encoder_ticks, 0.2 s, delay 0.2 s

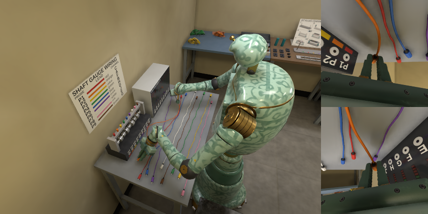R joints 33 24 -44 95 42 -127 134, 510 -277 80, 38 -52 -77, 81 58 1, 13. L joints 32 32 -46 90 39 -113 128, 511 339 46, 37 53 -76, -81 58 1, 13. Torso joints 424. Base. Camera 121 799 1014, 32 -65 -68, -92 -40 -5
2426,2319,1553,3125,2527,598,3574,13,2417,2412,1530,3077,2489,765,3502,13,424,0,0,2048

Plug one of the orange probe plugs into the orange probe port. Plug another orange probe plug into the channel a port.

2460,2294,1452,3166,2501,681,3456,0,2432,2498,1473,3152,2479,930,3316,0,424,0,0,2048
